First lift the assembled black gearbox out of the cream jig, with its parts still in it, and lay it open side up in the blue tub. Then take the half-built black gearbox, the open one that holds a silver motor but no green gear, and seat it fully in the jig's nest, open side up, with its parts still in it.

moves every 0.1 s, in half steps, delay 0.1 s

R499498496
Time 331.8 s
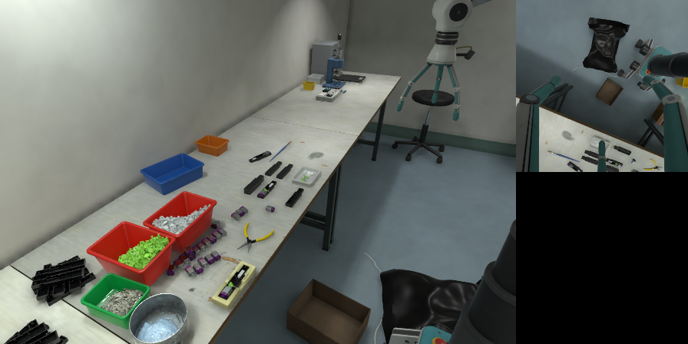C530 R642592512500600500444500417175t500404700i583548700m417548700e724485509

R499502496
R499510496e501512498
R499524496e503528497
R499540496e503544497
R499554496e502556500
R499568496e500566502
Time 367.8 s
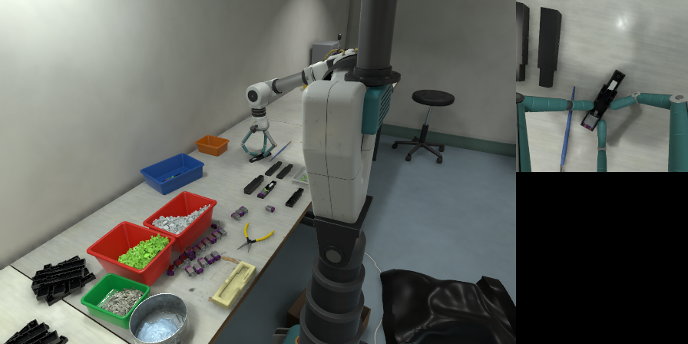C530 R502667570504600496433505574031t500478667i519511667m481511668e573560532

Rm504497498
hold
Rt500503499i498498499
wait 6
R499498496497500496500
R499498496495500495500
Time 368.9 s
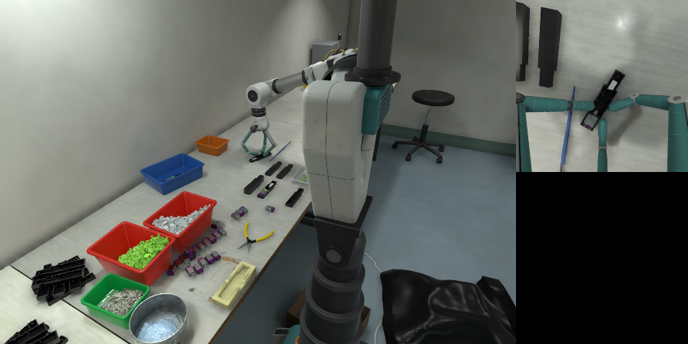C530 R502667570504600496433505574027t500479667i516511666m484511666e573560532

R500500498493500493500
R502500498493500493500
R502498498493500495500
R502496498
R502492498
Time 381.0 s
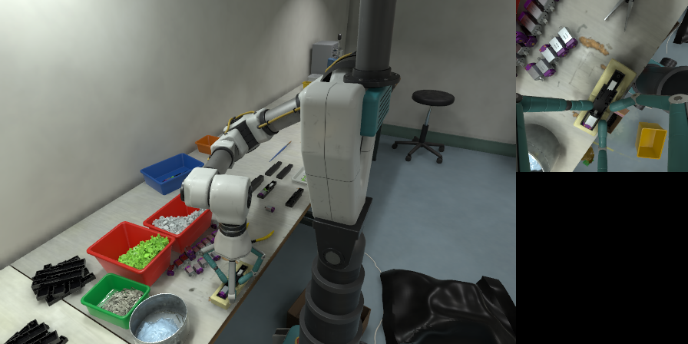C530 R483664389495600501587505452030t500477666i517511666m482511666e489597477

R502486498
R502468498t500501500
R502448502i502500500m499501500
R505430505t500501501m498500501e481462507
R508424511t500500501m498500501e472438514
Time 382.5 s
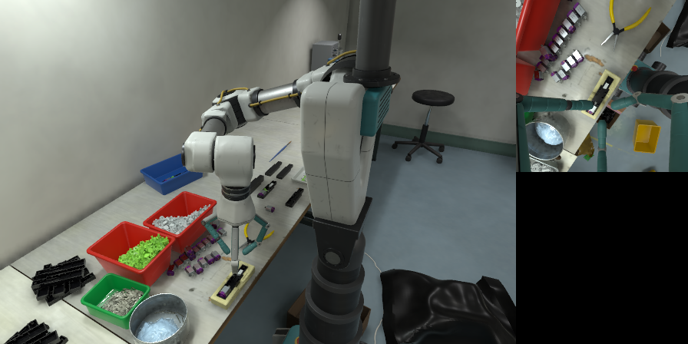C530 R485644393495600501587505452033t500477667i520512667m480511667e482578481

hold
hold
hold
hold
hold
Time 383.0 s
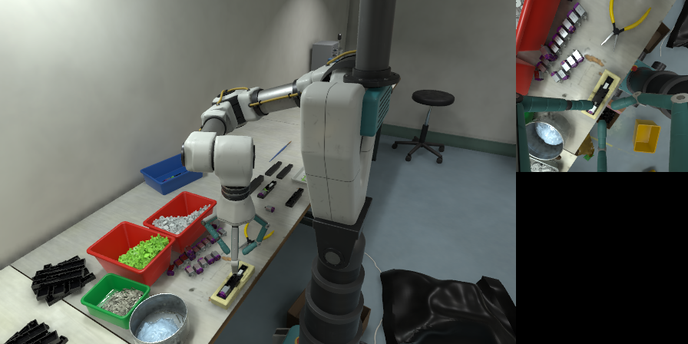C530 R485644393495600501587505452033t500477667i520512667m480511667e481578481

hold
hold
hold
hold
hold
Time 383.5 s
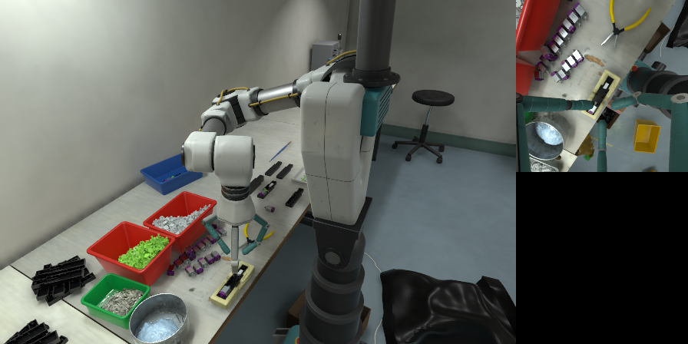C530 R485644393495600501587505452033t500477667i520512667m480511667e481578481

done
